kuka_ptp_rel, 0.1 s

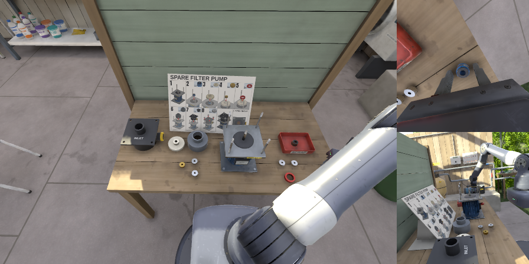R joints 53 69 64 0 47 -37, 394 -444 19, 0 1 -100, -28 -96 -1, 50. Torso joints 503. Base. Camera 14 155 800, 59 2 -81, 4 -100 0

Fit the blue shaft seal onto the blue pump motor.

PTP_REL {A1 -0.08, A2 0.03, A3 -0.10, A4 -0.28, A5 0.23, A6 0.26}
GRIP(41.7)
